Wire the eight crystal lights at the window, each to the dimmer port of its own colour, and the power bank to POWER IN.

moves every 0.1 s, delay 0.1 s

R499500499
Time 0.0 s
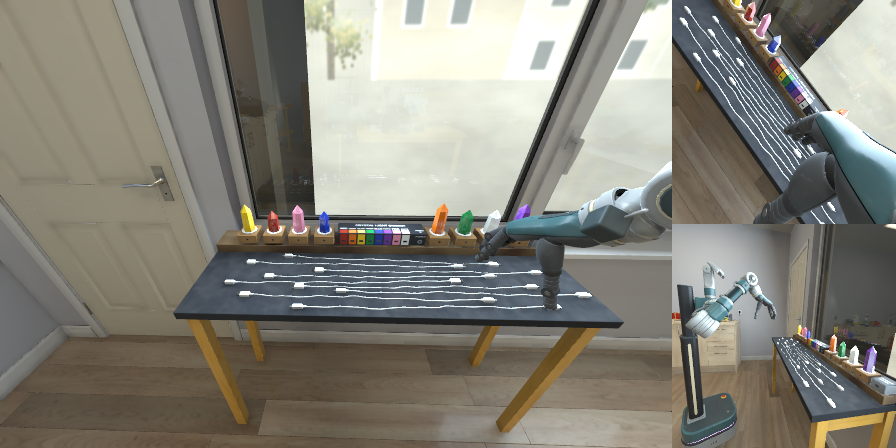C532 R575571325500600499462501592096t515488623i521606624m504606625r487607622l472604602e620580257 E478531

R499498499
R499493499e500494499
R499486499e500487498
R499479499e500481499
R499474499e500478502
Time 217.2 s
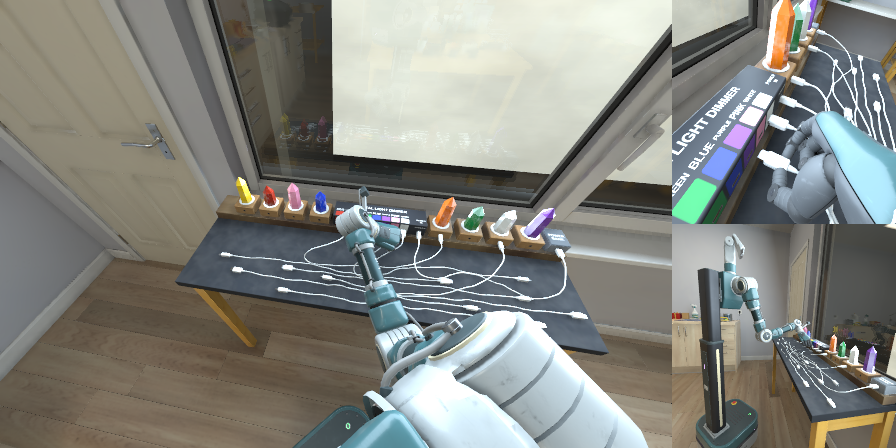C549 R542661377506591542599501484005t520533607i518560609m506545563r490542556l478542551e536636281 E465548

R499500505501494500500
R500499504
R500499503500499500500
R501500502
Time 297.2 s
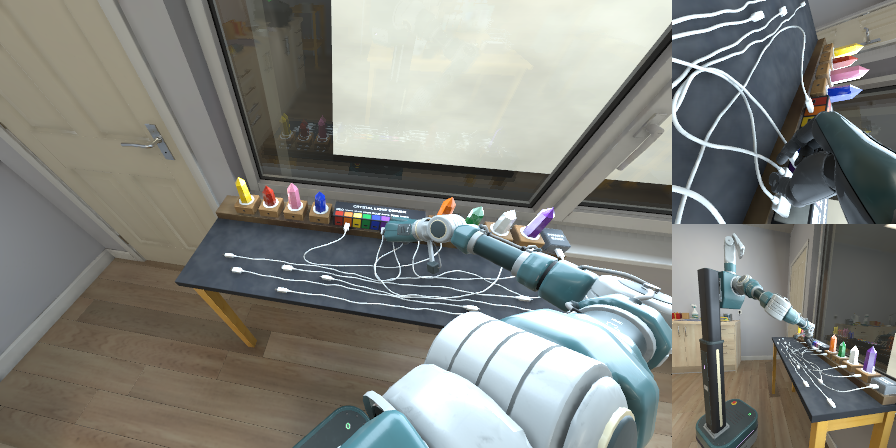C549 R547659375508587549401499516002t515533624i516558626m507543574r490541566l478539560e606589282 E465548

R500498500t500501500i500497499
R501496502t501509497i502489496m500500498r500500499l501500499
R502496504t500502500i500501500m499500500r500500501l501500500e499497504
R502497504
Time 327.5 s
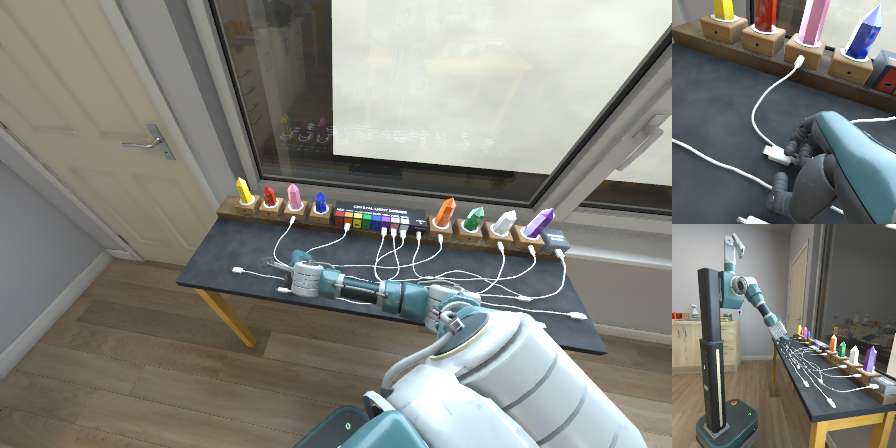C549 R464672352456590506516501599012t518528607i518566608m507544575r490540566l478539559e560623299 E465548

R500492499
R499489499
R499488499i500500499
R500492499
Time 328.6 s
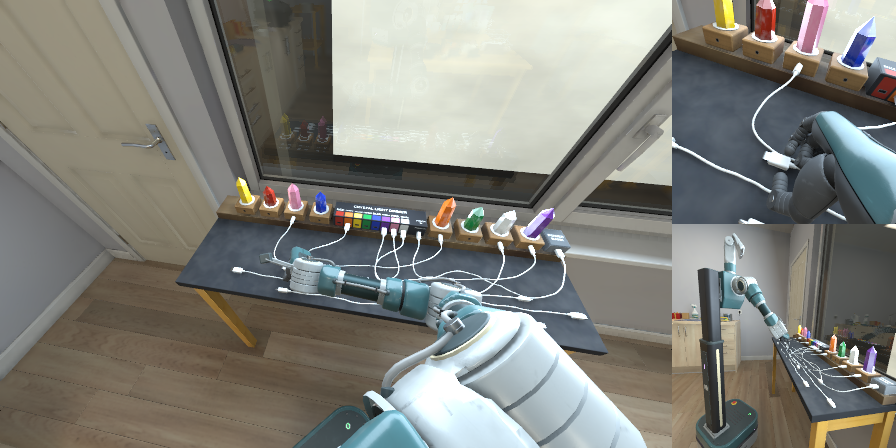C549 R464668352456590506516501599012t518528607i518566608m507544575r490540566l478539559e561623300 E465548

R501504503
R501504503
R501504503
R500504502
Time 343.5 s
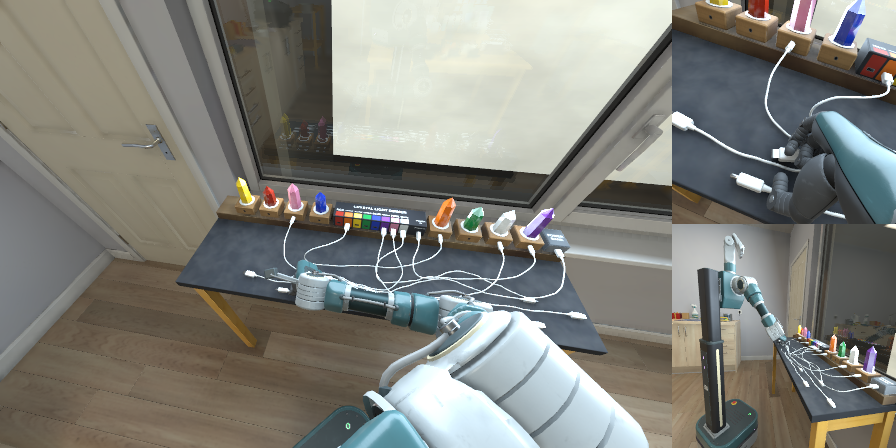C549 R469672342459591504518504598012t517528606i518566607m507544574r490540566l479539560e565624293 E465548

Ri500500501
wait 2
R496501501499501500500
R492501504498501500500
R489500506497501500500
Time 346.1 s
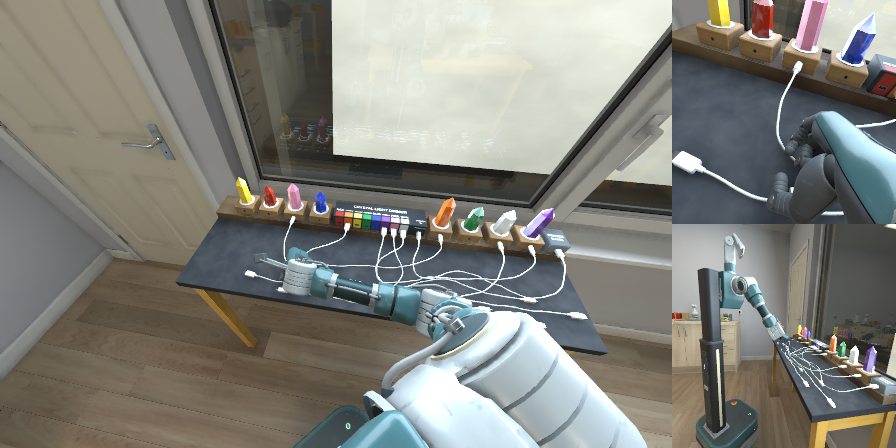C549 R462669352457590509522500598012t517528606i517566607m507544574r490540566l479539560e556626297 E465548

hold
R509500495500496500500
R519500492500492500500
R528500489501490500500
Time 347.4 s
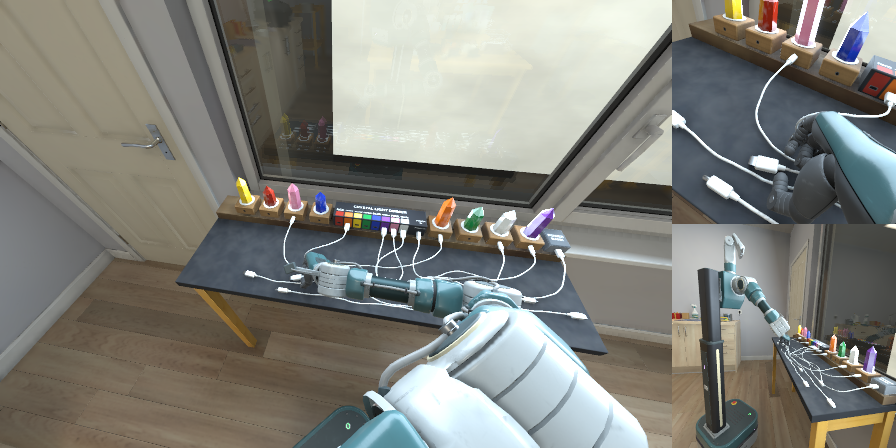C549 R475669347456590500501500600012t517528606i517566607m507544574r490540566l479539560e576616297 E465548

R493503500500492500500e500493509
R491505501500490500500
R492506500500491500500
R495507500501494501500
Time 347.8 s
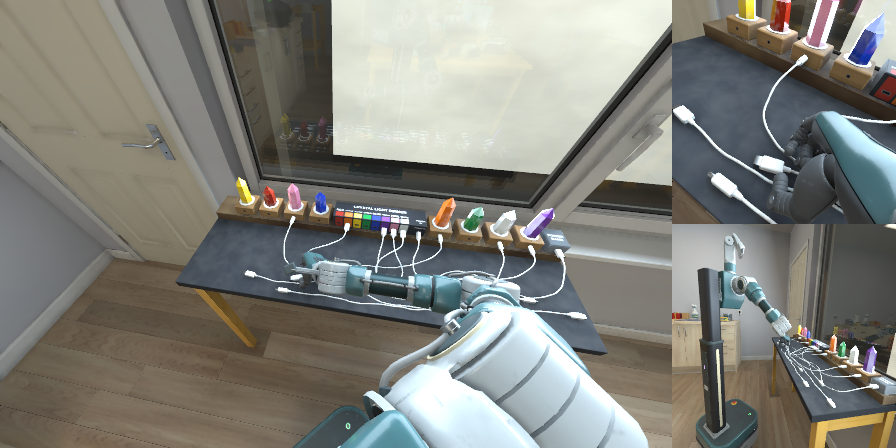C549 R473671347457590496491500600012t517528606i517566607m507544574r490540566l479539560e575614300 E465548

R499508499
R500505498500499500500
hold
hold
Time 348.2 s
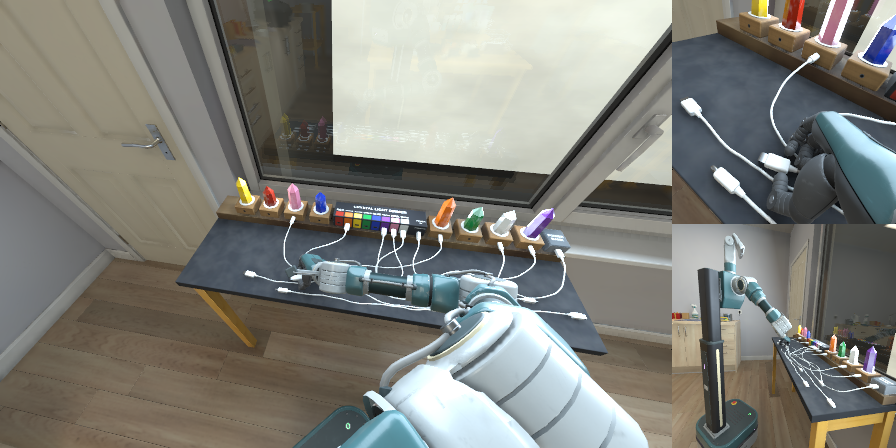C549 R472674347456590494486500599012t517528606i517566607m507544574r490540566l479539560e574615300 E465548

hold
Rt500505500i500495500
hold
hold
Rt500502500i500495500
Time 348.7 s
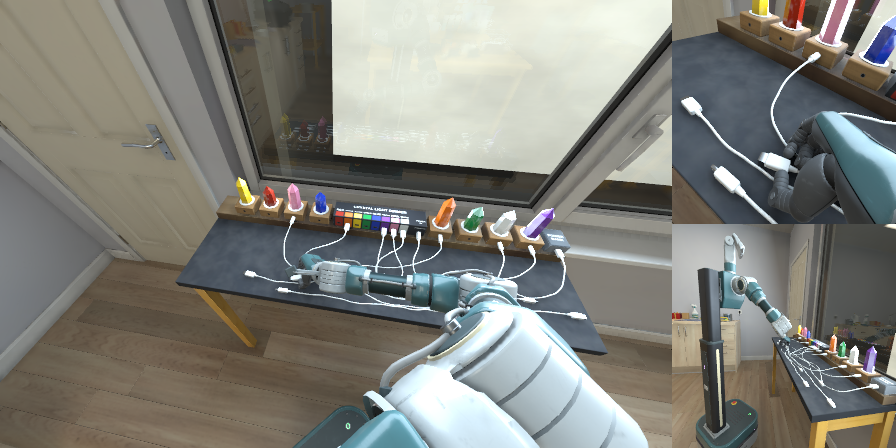C549 R472674347456590494487500599005t517532607i518561608m507544574r490540566l479539560e574615300 E465548

Rt500498500i500499500
Rt500500498i500497498m500500499r500500499l500500499
Rt501503497i501496497m500500497r500500497l501500497
Rt501505498
Rt501506498i501494498m500500497r500500497l501500497
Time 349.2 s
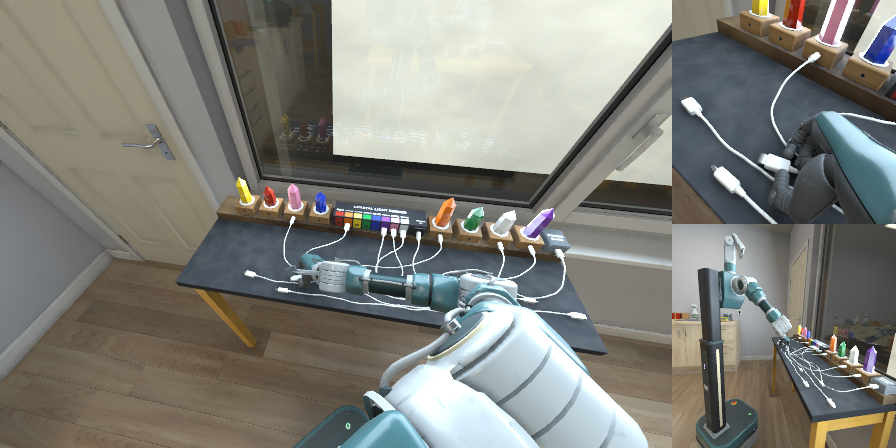C549 R472674347456590494487500599005t518532606i518560607m507544572r490540564l479539557e574615300 E465548

R497500500500504500500m500500497r500500497l501500497
R493500503500509500500t500506498i501493498m500500497
R488500504500513500500i501493497m500500497r500500497l500500498
R486500505501514500500m500500497l500500498
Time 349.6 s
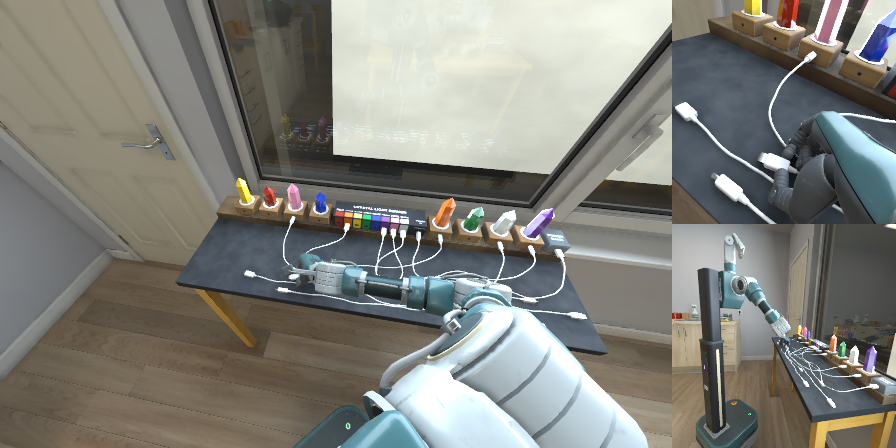C549 R469674349456590499499500600005t518532606i518560608m507544567r490540560l479539554e570619298 E465548

R485500505501514500500m500500497r500501497l500500498
R485500505500514499500e474515496
R485500504500512499500m500500497l500501499
R484500504500508500500m500501498r499501498l500501499
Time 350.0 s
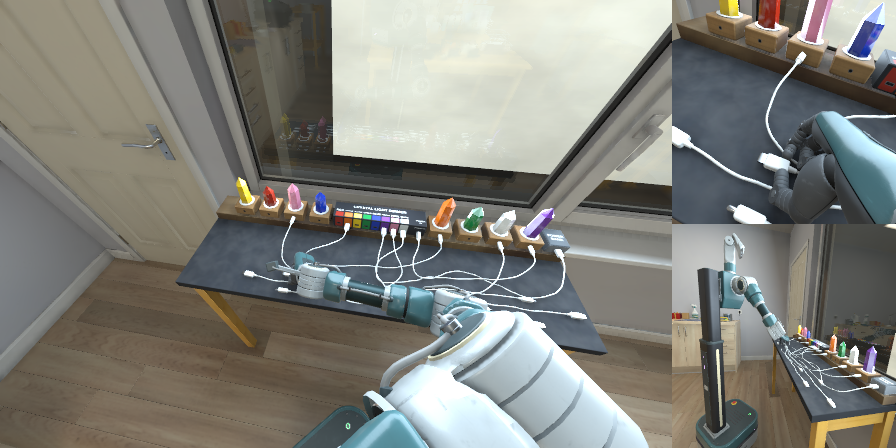C549 R464674351457590507515500599005t518532606i518560608m507544565r490541558l479540552e560625296 E465548

R486500503
R486500502
R490500501m500500499r500502499l500501499
Rt500507497i501492497
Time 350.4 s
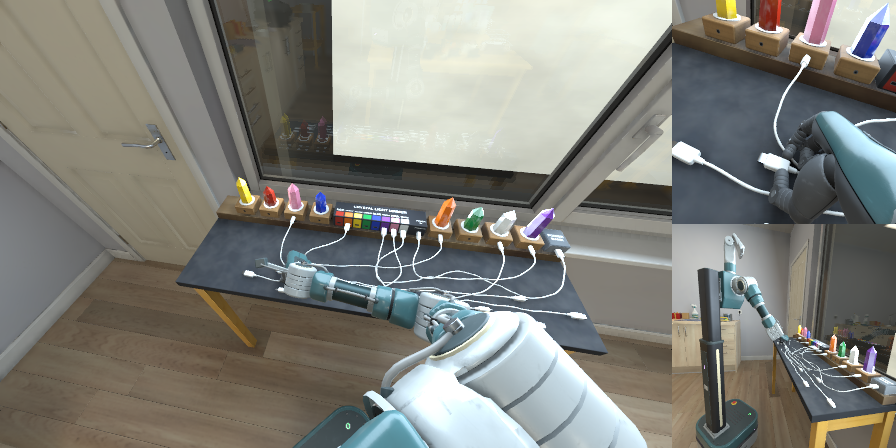C549 R459674352457590508518500598005t518532606i518560608m507545563r490542556l478541551e554627296 E465548

hold
hold
hold
R496500498
R493500498
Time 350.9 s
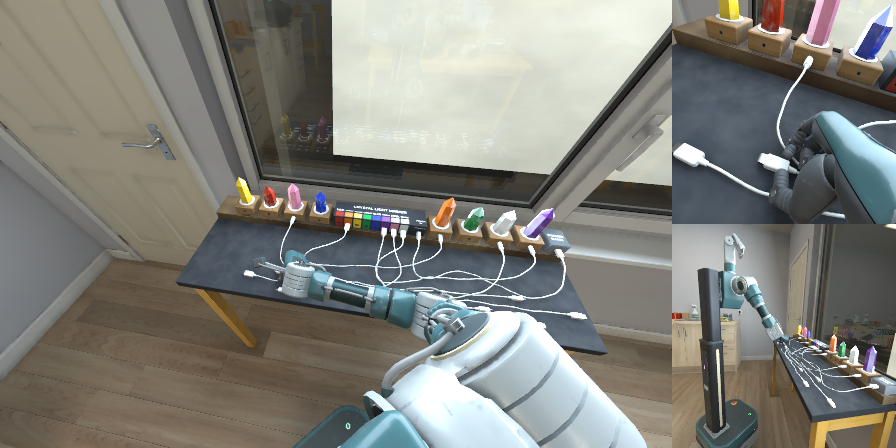C549 R459674353457590508518500598005t518532607i518560608m507545562r490543556l478541551e554627296 E465548

R490500498
R490500499
R492500499
R494500499501500500500
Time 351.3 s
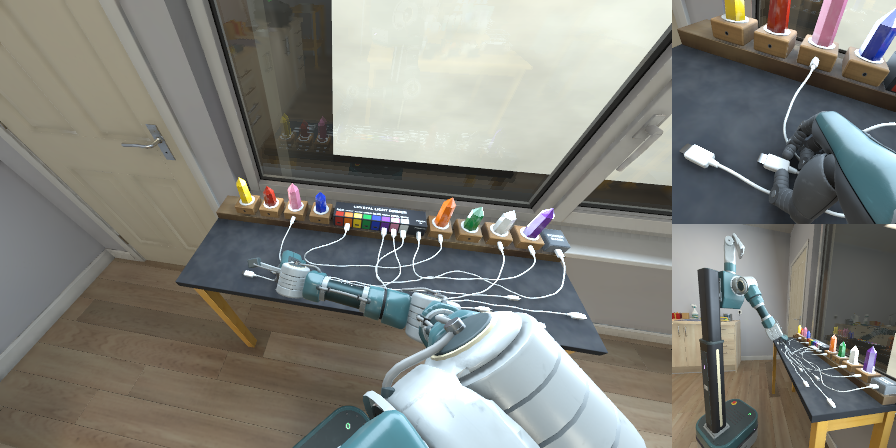C549 R455674352457590508518500598005t518532607i518560608m507545562r490543556l478541551e550628296 E465548

hold
hold
hold
Ri502492496
Rt500505497i501495497m500500503r500499502l500499501
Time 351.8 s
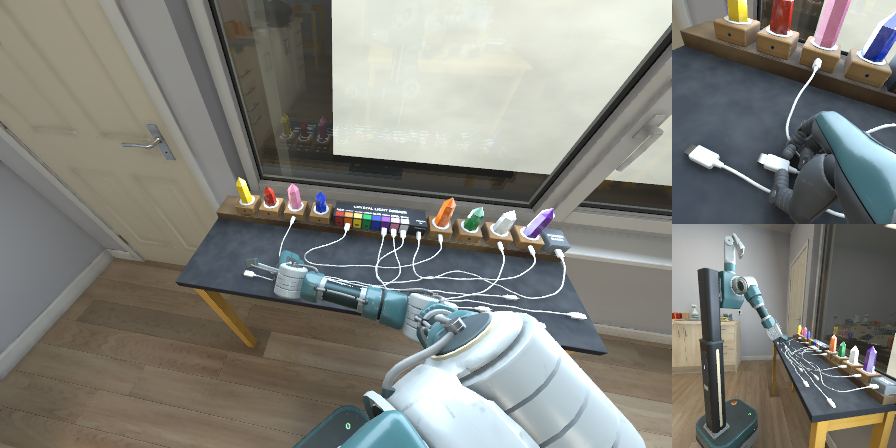C549 R455674352457590508518500598005t518532607i518560608m507545562r490543556l478541551e550628296 E465548

Rt500500499i500501499m500499506r500499504l501499503
Rt500496501i499505499m500497509r500498508l501498507
Ri499506500m499499509r500499505l501499505
Rt500496501
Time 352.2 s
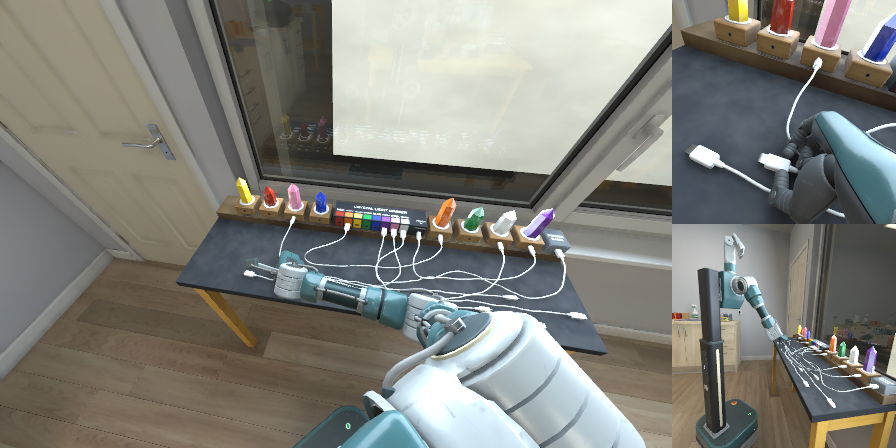C549 R455674352457590508518500598009t518529607i518564608m507542572r490541563l479539557e550628296 E465548

Rt500499499i500502500r500500502l500500502
Rt500500499
Ri500499500r500500502l500500502
R500501499
R500502499r500499501
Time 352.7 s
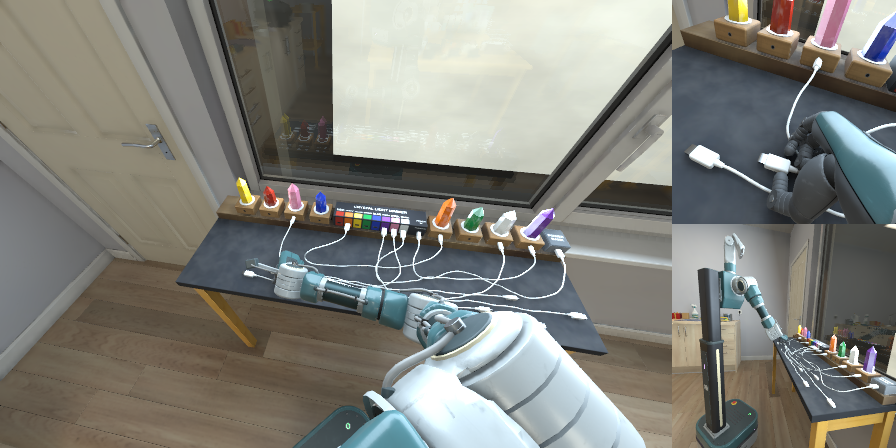C549 R455674352457590508518500598011t518528606i517566608m506543574r490541565l478539559e550628296 E465548

R500503498r500499501
R499503498
R499504499
R500499499
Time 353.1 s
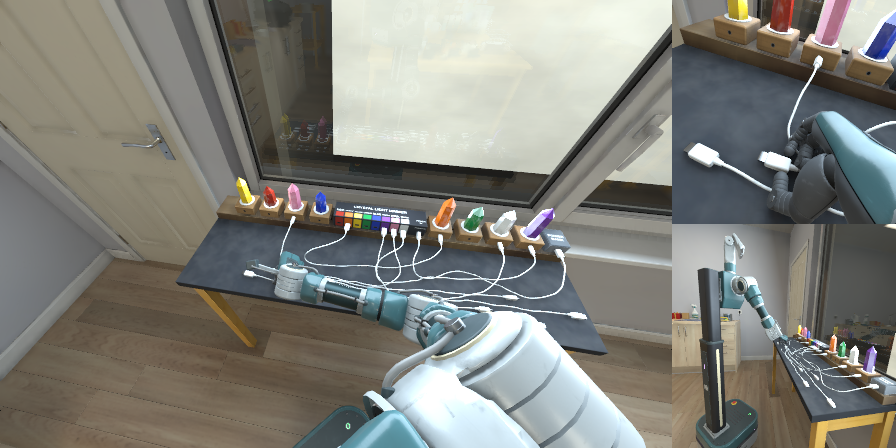C549 R454675352457590508518500598011t518529606i517566608m506543574r490540566l478539559e550629296 E465548

R500499499
hold
hold
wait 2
R500500499t500501501i500498500
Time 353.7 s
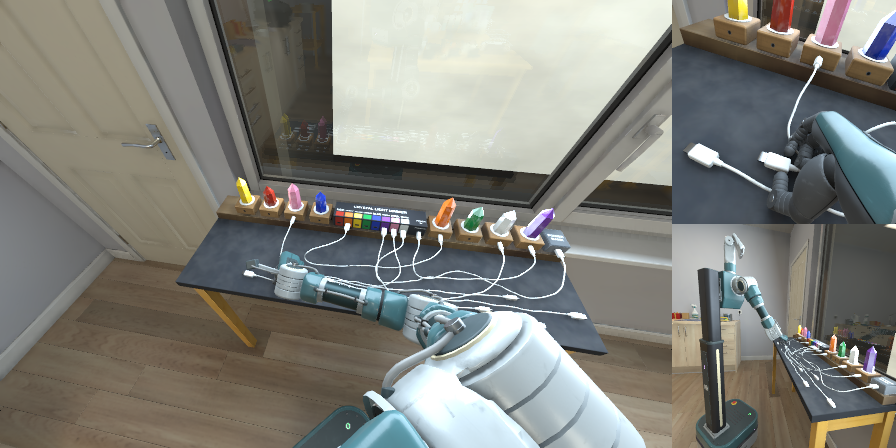C549 R455675352457590508518500598011t518529606i517566608m506543574r490540566l478539559e550628295 E465548

R500501499t500505500i501495500
Ri501495500
Ri501494500
Ri500494500
Rt500502498i501495497
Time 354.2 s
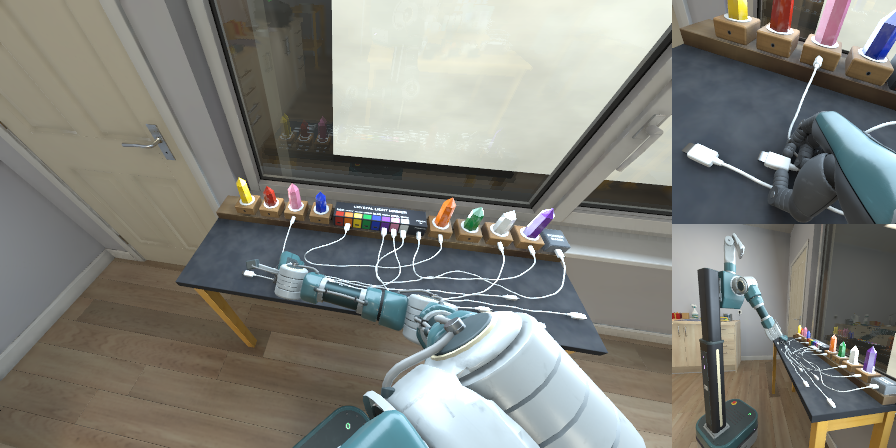C549 R455675353457590508518500598005t518532607i518561609m506543574r490540566l478539559e550629295 E465548

Rt501513493i503486491m500500497r500500498l500500498
Rt502522487i504479485r500500497l501500497
Rt502522488i503479486m501500497r500500497
Rt502522487i501478485m501500497r500500497l501501497
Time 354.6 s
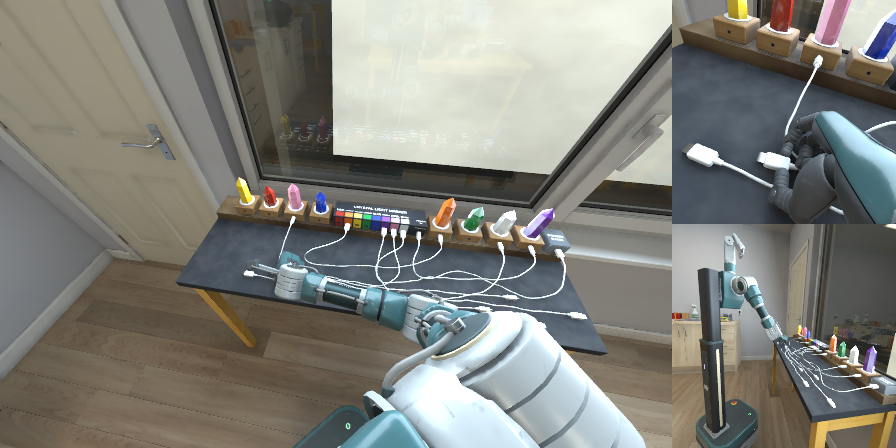C549 R455675352457590508518500598004t518533606i520560608m506543571r490540563l479539557e550629295 E465548

Rt503523486i504477484m500500497r500500497
Rm500500497r500500497l500500498
Rt503524485i505476483m500500497r500500497l500500498
R500500499
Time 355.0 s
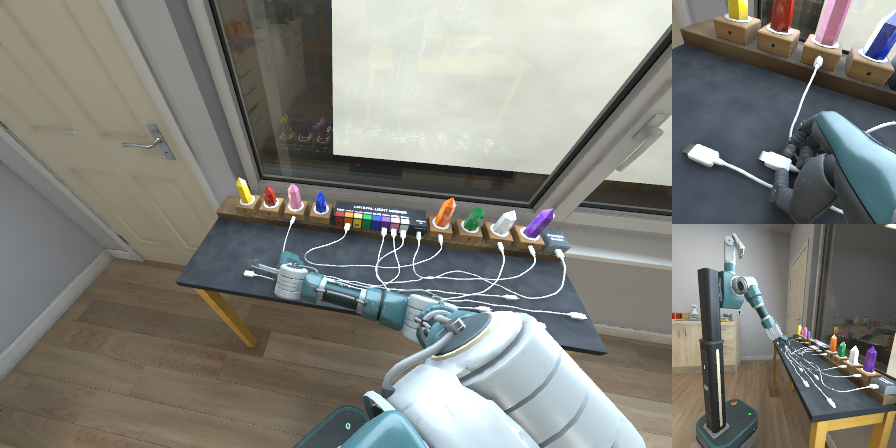C549 R454675352457590508518500598004t518533607i518560608m507543567r490540560l479540554e550629295 E465548

R501491502m500500497r500501497l500501498
R501481505500502500500
R501469509500508500500t502523485i505477484m500501497l500501498
R502464510500515500500t502519488i504480487r499501498
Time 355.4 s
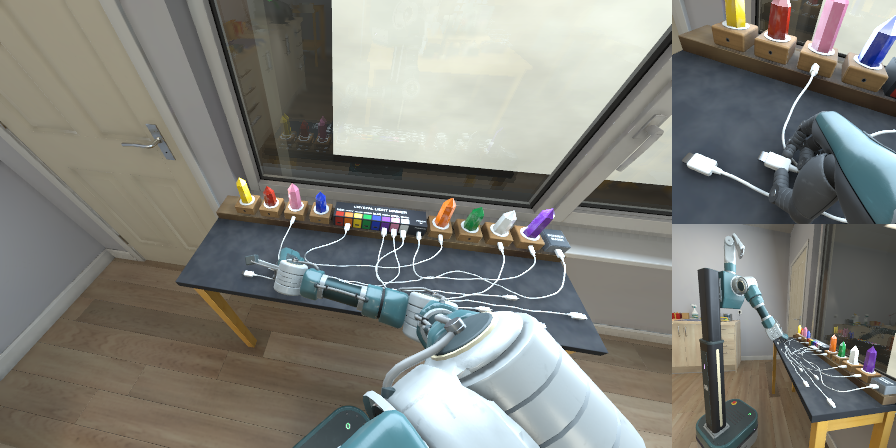C549 R455667355457590511525500597004t518533607i518560609m507544564r490541557l478541551e549628297 E465548

R505461515500519500500t501515492i503484491m500501498l500501498e481499508
R509463520500520500500t501516491i503484490m500501498r500501499l500501499e481496511
R516473529500520499500t502518490i503482488m500501499r500502500e484495512
R522485532500520499500r500502500e487495510
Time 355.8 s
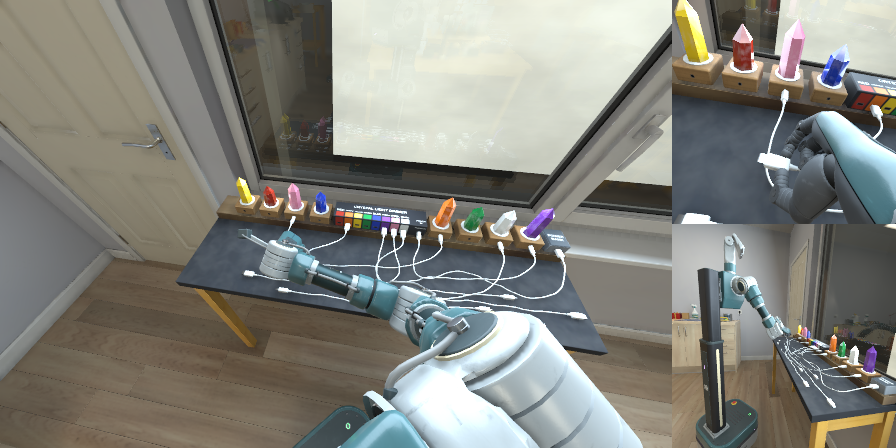C549 R459655363461590521547500588005t518533607i518560609m507545562r490542555l478542550e542627300 E465548

R529494531500520500500t501513493i503486492e494496507
R535497526500520500500t501512494i503487493e500497504
R541499517500520500500e506499500
R544500509500520499500i501487492e510501497
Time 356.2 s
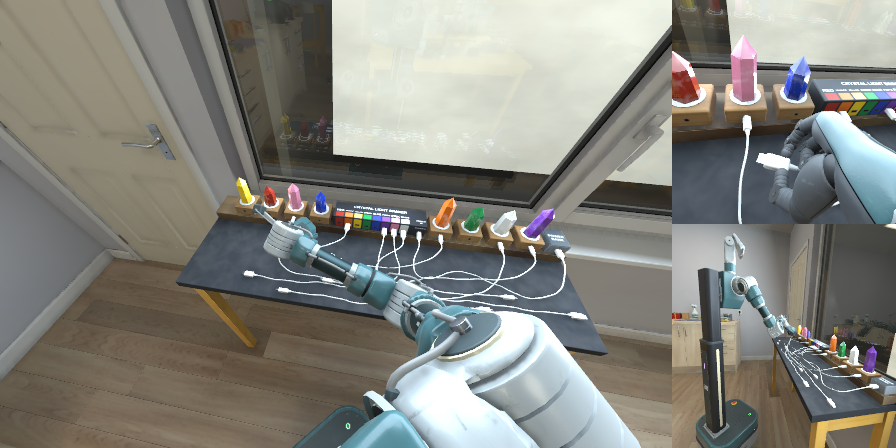C549 R473653374468590530570501572005t518533607i521560609m507545562r490543556l478542550e542626301 E465548

R545500502500520500500e512502494
R546500499500521500500e513502494
R546499499500521500500m500500501l500500501
R546500499500520499500t502514493i503486492
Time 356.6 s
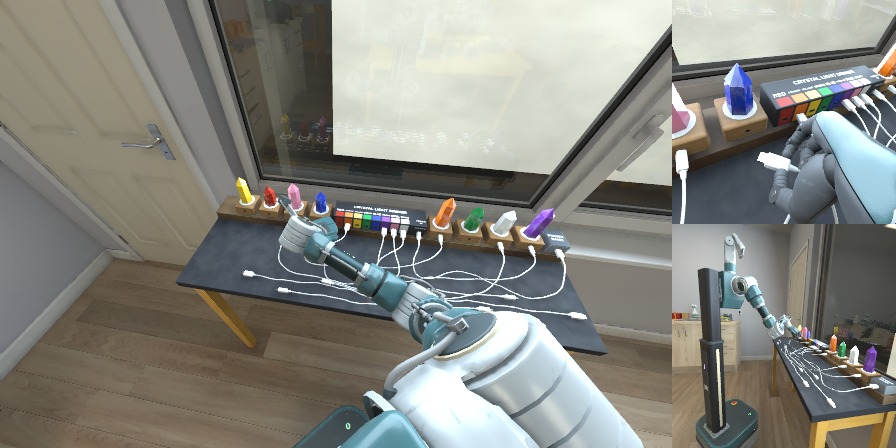C549 R492653375478590537587501549005t518532607i518560609m507545562r490543556l478542550e548627299 E465548

R545500499500520499500t502516491i504484490
R545500498500520500500t501512494i500487492
R545499499499520500500t501513493i499486491
R544500499499520500500t501513494i503488493e510498498
